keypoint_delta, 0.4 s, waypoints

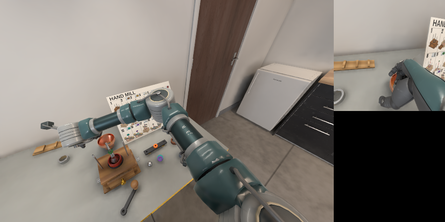R -404 469 363, -40 91 3, 8 0 100, 38, tips 15 10 125, 15 83 125, 6 44 74, -10 40 66, -22 39 60. Base. Camera 585, 0 61 79, 100 0 0

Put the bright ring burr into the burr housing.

R355558457506501494491500485t500500500i500501500m500500499r500500499l500500500 B500500500
